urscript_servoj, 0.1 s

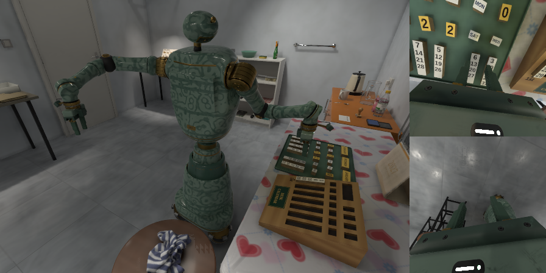R joints 110 58 -116 82 -107 88 -130, 531 -413 924, 0 0 -100, -81 -58 0, 55. L joints -37 1 87 123 97 -135 81, -42 553 840, -1 10 -99, 100 7 0, 34. Torso joints 301. Base. Camera 899 615 1369, -72 -50 -48, -57 82 -1
servoj([1.9234, 1.0071, -2.0321, 1.4375, -1.8697, 1.5435, -2.2641]) # right
rq_move(126) # right
servoj([-0.6435, 0.0193, 1.5186, 2.1439, 1.6880, -2.3529, 1.4100]) # left
rq_move(176) # left
set_torso([0.301])
set_base([0.000, 0.000, 0.0000])

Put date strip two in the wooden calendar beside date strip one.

servoj([-0.6567, -0.0600, 1.6283, 2.0786, 1.7107, -2.3384, 1.2310]) # left
set_base([0.000, 0.000, 0.0001])
